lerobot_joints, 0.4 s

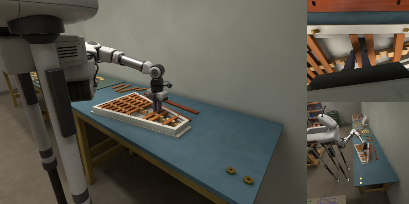R joints -56 104 98 126 84 75 -69, 630 -39 45, 1 0 -100, 1 -100 0, 18. Torso joints 594. Base. Camera -29 -609 468, 68 62 -39, 67 -74 -1
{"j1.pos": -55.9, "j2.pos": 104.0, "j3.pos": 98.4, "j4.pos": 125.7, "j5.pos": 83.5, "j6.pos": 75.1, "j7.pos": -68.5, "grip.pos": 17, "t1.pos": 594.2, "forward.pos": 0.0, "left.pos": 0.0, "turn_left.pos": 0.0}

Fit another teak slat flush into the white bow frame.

{"j1.pos": -55.9, "j2.pos": 104.1, "j3.pos": 98.4, "j4.pos": 125.7, "j5.pos": 83.5, "j6.pos": 75.0, "j7.pos": -68.5, "grip.pos": 30, "t1.pos": 594.2, "forward.pos": -0.1, "left.pos": 0.1, "turn_left.pos": 0.0}
